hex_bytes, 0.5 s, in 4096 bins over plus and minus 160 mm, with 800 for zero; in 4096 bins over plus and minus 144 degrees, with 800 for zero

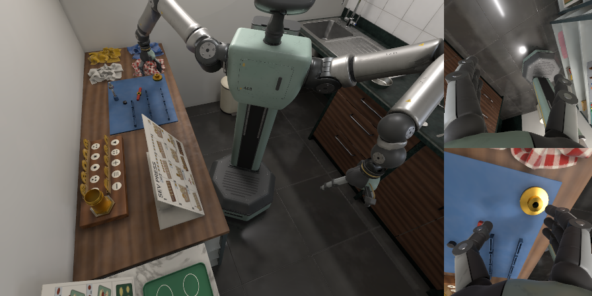R -435 837 1276, 0 100 -1, 81 0 58, 92, tips 0 -56 145, 23 53 147, 0 54 147, -23 53 147. L 472 689 346, 0 100 0, -97 0 24, 126, tips 0 76 145, 23 -74 147, 0 -74 147, -23 -74 147. Base. Camera 1706, 3 79 61, 100 -4 0

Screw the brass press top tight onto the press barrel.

7ED7F77EF8008008004568008008008008008008008008008008008008167F080F8008008000008008008008008008008008008008008008007977E57D9
